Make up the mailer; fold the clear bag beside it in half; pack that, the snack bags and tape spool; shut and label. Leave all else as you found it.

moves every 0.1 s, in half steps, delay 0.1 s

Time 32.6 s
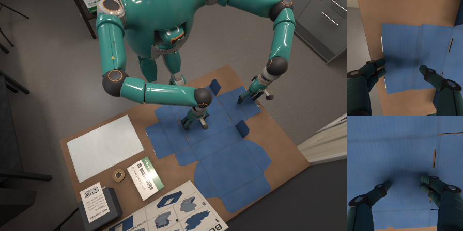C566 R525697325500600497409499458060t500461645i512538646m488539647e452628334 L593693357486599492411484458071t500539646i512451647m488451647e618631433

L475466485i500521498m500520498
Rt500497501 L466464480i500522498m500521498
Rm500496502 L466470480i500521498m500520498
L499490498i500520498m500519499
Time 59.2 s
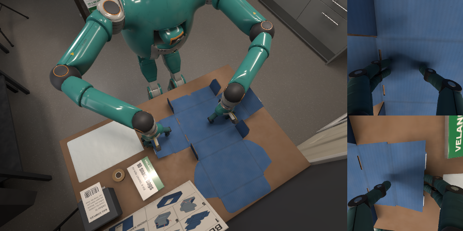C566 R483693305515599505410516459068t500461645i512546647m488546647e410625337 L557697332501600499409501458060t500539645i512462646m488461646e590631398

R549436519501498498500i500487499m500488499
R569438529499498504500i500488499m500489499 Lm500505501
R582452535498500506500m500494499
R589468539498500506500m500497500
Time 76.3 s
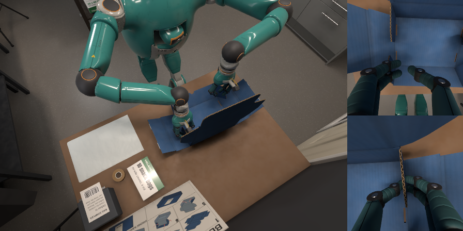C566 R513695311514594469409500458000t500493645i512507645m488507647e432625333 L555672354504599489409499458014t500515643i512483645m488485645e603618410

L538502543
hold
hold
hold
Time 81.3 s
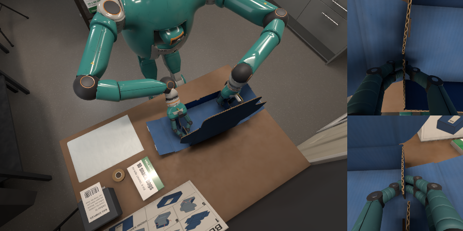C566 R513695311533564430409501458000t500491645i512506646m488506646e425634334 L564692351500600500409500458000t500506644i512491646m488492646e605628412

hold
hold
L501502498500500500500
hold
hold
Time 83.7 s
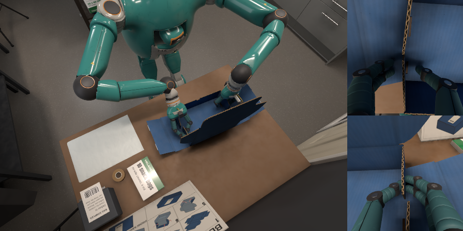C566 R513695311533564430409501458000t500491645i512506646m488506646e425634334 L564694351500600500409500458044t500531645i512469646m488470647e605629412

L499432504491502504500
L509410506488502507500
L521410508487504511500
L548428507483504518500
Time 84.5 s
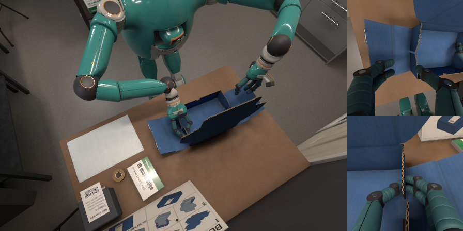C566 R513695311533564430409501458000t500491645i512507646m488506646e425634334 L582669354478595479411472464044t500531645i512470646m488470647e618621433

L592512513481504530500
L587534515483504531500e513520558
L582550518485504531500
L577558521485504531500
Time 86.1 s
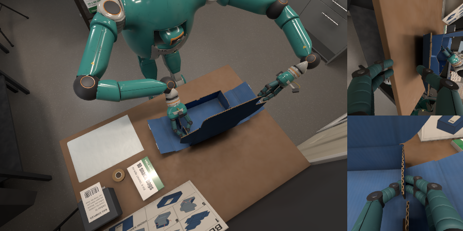C566 R513695311533564430409501458000t500491645i512507646m488506646e426634334 L612692360434565462436425483049t500533645i512467646m488467646e622640450

L460506481499500502500
L451488474496502501500
L437478466493504504500
L425466457487506509500i500511500m500508500
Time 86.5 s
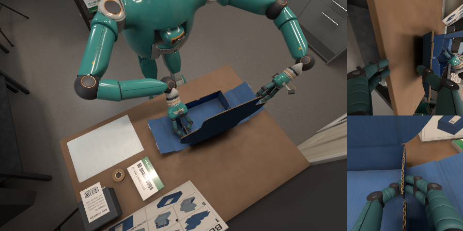C566 R513695312533563430409500458000t500491645i512507646m488505646e426634334 L608692359436565460435426483061t500534645i512455646m488457646e622642451

R493524496 L415458446482506512500i500520500m500517500
L406456435478508511500i500532500m500528501
R496504493500500500500 L497502495502500501500t500509500i500535502m500531503 B500500500
L507512504503500503500t500513500i500533502m500543504
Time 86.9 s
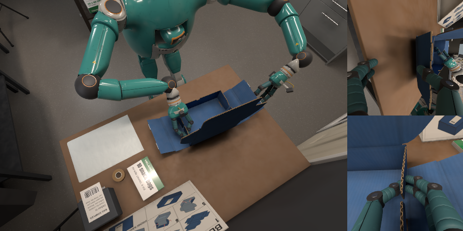C566 R514695312533564431409500457000t500491646i512507646m488505646e426634334 L601685354439566457433428484079t500534645i512453647m488423641e622638452

L503512503t500511500i500496500m500523501
Li500488500m500497500
Lt500502500m500489500
R499508502
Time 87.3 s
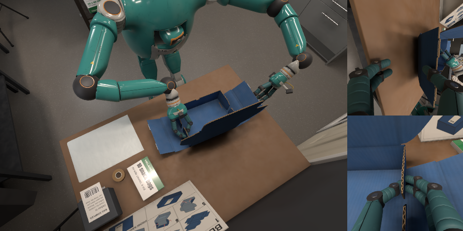C566 R513694311533564431409500458000t500491646i512507646m488505646e425633334 L603687356438567458434427482068t500546646i512460647m488463647e622639452

Li500497500
hold
hold
hold
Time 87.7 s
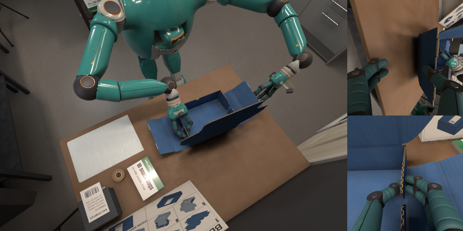C566 R513694311533564431409500458000t500491646i512507646m488505646e426633334 L603687356438566458434427482074t500546646i512456647m488456646e622639452

hold
R499520502493500496500 L500500500t500497500i500503500m500504500
R499528502487500494500 L497496497498502499500t500488500i500511500m500511500
R497530503 L486484482492508506500t500497500i500502500m500502500
R493532502492500498500 L476470465484512512500t500493500i500506500m500506500
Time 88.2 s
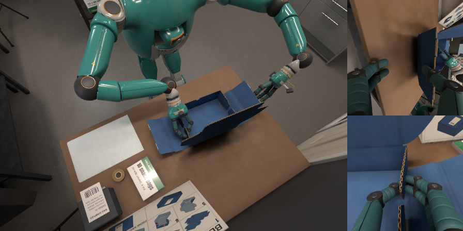C566 R514694311534562429410501457000t500491646i512507646m488505645e426634334 L603687356438566458434427483067t500543646i512459647m488459646e622639452

L465464461485508508500t500495500i500505500m500505500
L459466466487504501500t500495500i500505500m500505500
L453472468488502499500i500502500m500502500
L449482467490500497500t500492498i500506499m500506499
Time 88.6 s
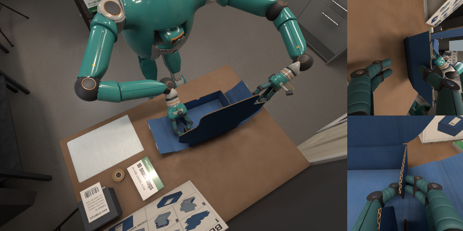C566 R514695311536560428410501457000t500491646i512507646m488505645e425636334 L596679349432558455437422495052t500535646i512465647m488466647e621641448

L447494467493500496500t500499500i500502500m500501500
L448504469493500496500t500502500i500501500
L443510472494500498500t500509502
L441512472t500511502
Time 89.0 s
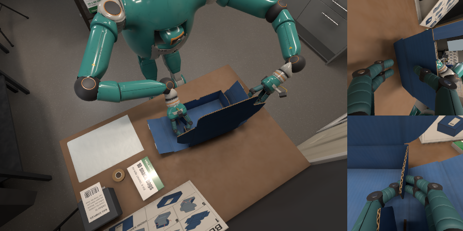C566 R513695311536560428410501457000t500491646i512508646m488505645e425635334 L585677343434557451435424500041t500526644i512468646m488468646e620642445

L441514474t500511502e492504475
L446516477t500512502
L457516484t500512503
Lt500514503
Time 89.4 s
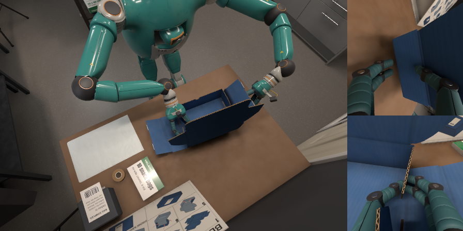C566 R512695310537559429411502455000t500491645i512510646m488504645e423635334 L577678337434555449436423501044t500528644i512468646m488467647e619643441

R509522505 Lt500516504
Lt500518504
Lt500519504
Lt500520503
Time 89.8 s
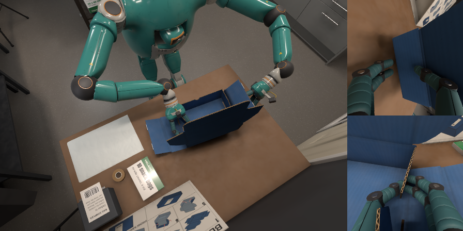C566 R512695310538559429411503455000t500491645i512510646m488503645e422635334 L576679337433554449436423501043t500528644i512468646m488467647e619644440

Lt500521503
Lt500521502
Lt500520502
Lt500519502
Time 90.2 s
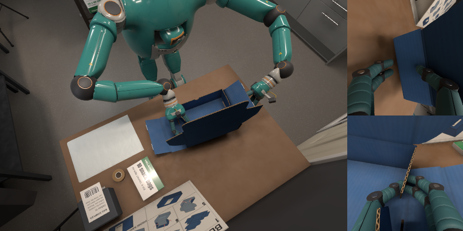C566 R512695310538559429411503454000t500491645i512510646m488503645e422635334 L576679337433554449436423501048t500532645i512468646m488467647e619644440

Lt500519502
hold
Lt500519501
hold
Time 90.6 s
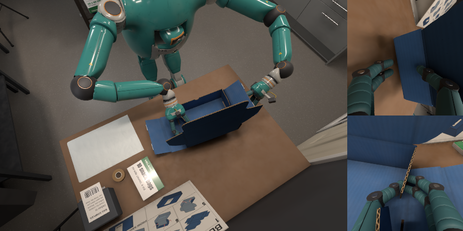C566 R512695310539559429411503454000t500491645i512510646m488503645e422635334 L576679337433554449436423501049t500533645i512468646m488467647e619644440

L483510502
L496510505
L510508509
L520506510501502496500t500516501
L528506510t500511500
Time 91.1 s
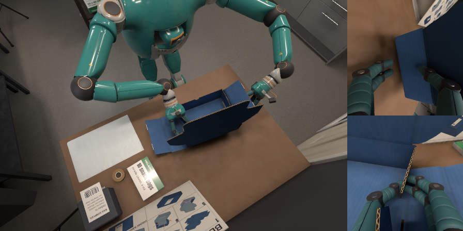C566 R512695311538559429411503455000t500491645i512510646m488503645e423635334 L577680338433555450436423501055t500539646i512468646m488467647e619644441

L530508510t500505500
L532510511t500502500
L534512511t500499500
L536514514502500501500t500497500
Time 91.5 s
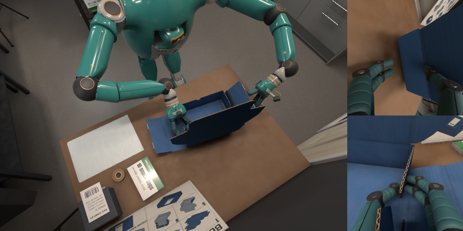C566 R513695311536559428410502456000t500491645i512510646m488504645e424636334 L583682341434556450435424501061t500545646i512468646m488467647e620644443

L535512516504498501500t500495500
L536512520506496500500t500495500
L537512525509496498500t500495500
L536512528511496499500t500496499
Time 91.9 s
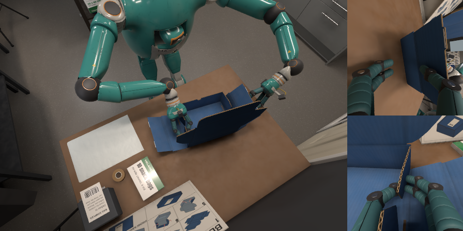C566 R513696311535559427410501457000t500491646i512508646m488504645e426636334 L591684345434557451435424498055t500539646i512468646m488467647e620644447

L536510528513496499500t500496499
L536510528513496499500
L536510528513496499500
L538512529513496497500
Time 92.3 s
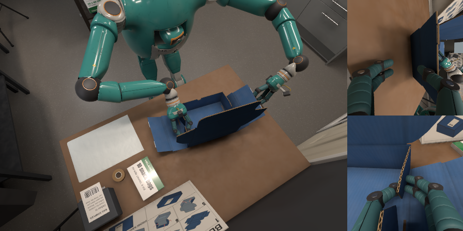C566 R513696311535559427410501457000t500491646i512508646m488504645e426636334 L599686351436562454434425490050t500535645i512468646m488467647e622642450

L536512528513496497500
L526508519
L511504507504500501500
Ri500491497
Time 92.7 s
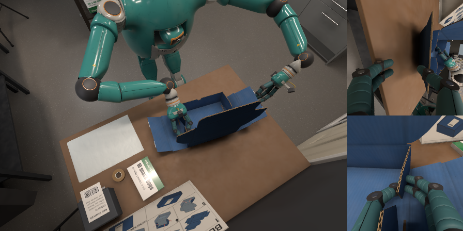C566 R513696311535559427410501457000t500491646i512508646m488504645e426636334 L606688357438566457434427482050t500534645i512468646m488467647e622640453

hold
L501500498t500499500i500501500m500502500
L512476503501502496500t500490500i500510500m500510500e504474501
L524440511504504493500t500498500i500502500m500502500e505456504
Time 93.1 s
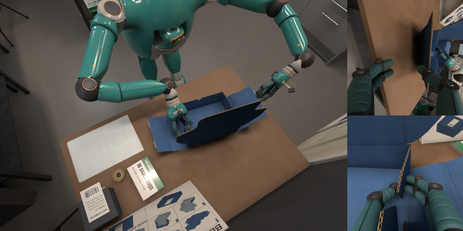C566 R513696311535559427410501457000t500491646i512508646m488504645e426636334 L606687358438566458434427482049t500534645i512468646m488468647e622640453

L514420508508508486500t500499500i500501500m500501500
L494420500513512476500t500495500i500505500m500505500
L473436493516512473500t500495500i500505500m500505500
L460454487516508471500t500495500i500505500m500505500
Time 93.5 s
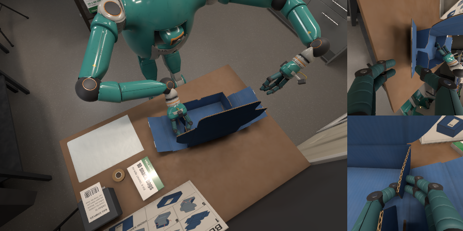C566 R513696311535559427410501457000t500491646i512508646m488504645e426636334 L607671359445577467424438482037t500528645i512474647m488474647e623630451

L450476484516504471500t500497500
L445490481517500469500t500492498i500506499m500506499
L441498480517498469500t500499500i500501500m500501500
L439500479517496469500
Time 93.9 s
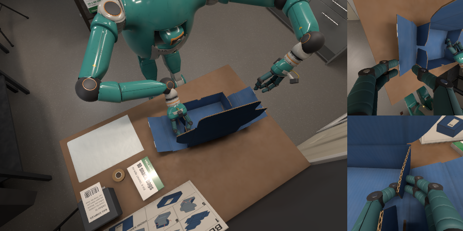C566 R513696311535559427410501457000t500491646i512508646m488504645e426636334 L595666355466592479411462476025t500521645i512479646m488479646e620622441

L439504479516496471500t500502501
L439504479516498471500
L437506479517498469500
L436510476515498469500
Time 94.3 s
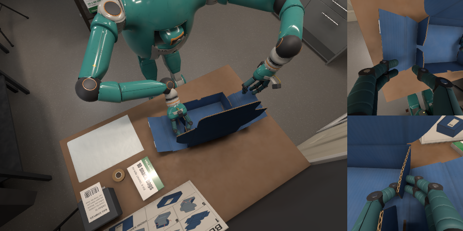C566 R513696311535559427410501457000t500491646i512508646m488504645e426636334 L583667352486598489406483471028t500523645i512478646m488478646e616620430

L434532476510498478500
L438556477508498488500e463512444
L459550485504500495500
hold
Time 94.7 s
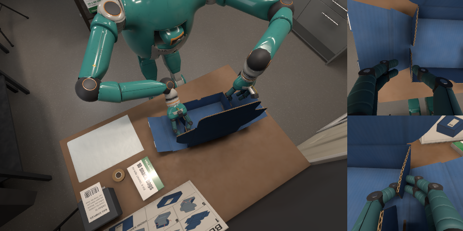C566 R513696311535559427410501457000t500491646i512508646m488504645e426636334 L570675348500600496405499469028t500523645i512478646m488478646e607620415

L498506499500500500500
hold
hold
L501526498t500498500i500501500m500501500
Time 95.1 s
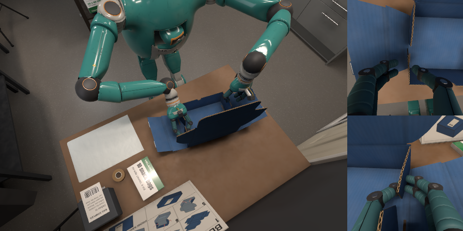C566 R513696311535559427410501457000t500491646i512508646m488504645e426636334 L569676347501600496405500469028t500523645i512478646m488478646e606621413

L499552498t500495500i500505500m500505500
L497562497t500495500
L497556495t500495500i500505500m500505500
L501534498t500495500i500505500m500505500
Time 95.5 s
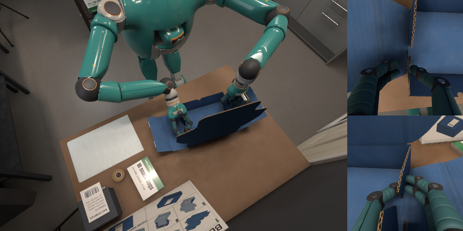C566 R513696311535559427410501457000t500491646i512508646m488504645e426636334 L568686347501600496405500469020t500518645i512482646m488482647e606625413

L501512498t500495500i500505500m500505500
Lt500495500i500505500m500505500
Lt500495500i500505500m500505500
Lt500495500i500505500m500505500
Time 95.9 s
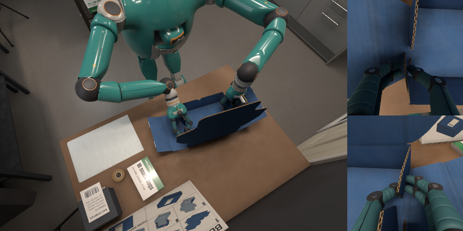C566 R513696311535559427410501457000t500491646i512508646m488504645e426636334 L568689347501600496405500469008t500513645i512487647m488487647e606628413

Lt500495500i500505500m500505500
R500516500509502505500 Lt500499500i500502500m500505500
R501514498518504509500 L501502498i500500499m500505500
R501512498522506512500 L503512490504500501500t500494498i500505498m500503499
